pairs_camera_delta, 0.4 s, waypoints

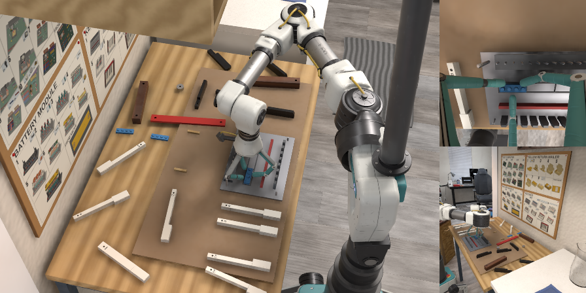R 82 98 1874, 0 66 75, 69 -55 47, 33, tips 0 -23 167, 20 11 168, -20 11 167. Base. Camera 1513, -1 -64 -77

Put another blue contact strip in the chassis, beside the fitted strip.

position x=-11 y=-45 z=-44 grip=+1 thumb thumb_x=+0 thumb_y=-1 thumb_z=+0 index index_x=+0 index_y=+0 index_z=+0 middle middle_x=+0 middle_y=+0 middle_z=+0 | base forward=+0 left=+0 turn_left=+0.0
